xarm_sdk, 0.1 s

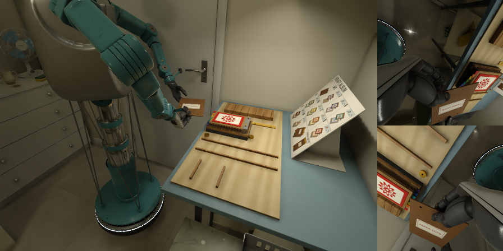R 393 -177 118, 70 72 -2, -4 1 -100, 0, tips 16 40 124, 22 51 126, 5 52 125. L 418 18 123, 42 -90 -2, 1 -2 100, 18, tips 15 -30 124, 21 -63 125, 4 -63 125. Base. Camera 221 -953 540, 18 83 -52, 98 -22 -1
right.set_servo_cartesian([393.2, -176.7, 117.6, -91.2, 2.3, -44.2])
right.set_gripper_position(0)
right.move_thumb(16.0, 40.0, 123.7)
right.move_index(22.1, 51.0, 125.5)
right.move_middle(4.7, 51.9, 124.8)
left.set_servo_cartesian([418.0, 17.8, 122.6, 91.3, 0.2, 25.2])
left.set_gripper_position(157)
left.move_thumb(14.8, -30.4, 123.9)
left.move_index(21.2, -63.1, 125.2)
left.move_middle(4.0, -63.1, 125.3)
base.move(0.0, 0.0, 0.0)

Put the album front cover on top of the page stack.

right.set_servo_cartesian([393.1, -176.6, 117.8, -91.1, 2.3, -44.2])
right.move_thumb(22.9, 78.1, 101.5)
right.move_index(17.8, 26.7, 112.4)
right.move_middle(5.1, 37.1, 116.0)
left.set_servo_cartesian([413.2, 5.1, 122.5, 91.6, 0.0, 25.4])
left.set_gripper_position(160)
left.move_thumb(14.7, -30.4, 123.9)
left.move_index(21.2, -63.7, 125.2)
